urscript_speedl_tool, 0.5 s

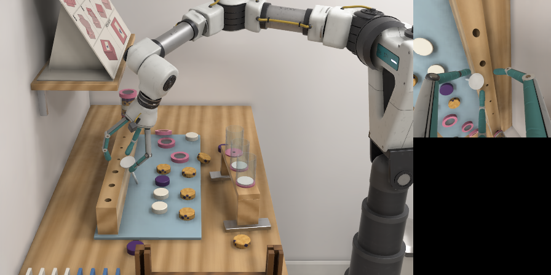R -221 755 1423, -37 91 17, -66 -39 64, 64, tips 0 -39 200, 34 19 199, -33 19 200. Base. Camera 868, 1 43 90, 100 -1 0

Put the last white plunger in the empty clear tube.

speedl(in_tool([0.000, 0.000, 0.000, 0.00, 0.00, 0.00]), a=5)
rq_move(175)
set_thumb([0.000, 0.003, 0.000])
set_index([-0.005, -0.003, 0.000])
set_middle([0.005, -0.003, 0.000])
set_base([0.000, 0.000, 0.000])
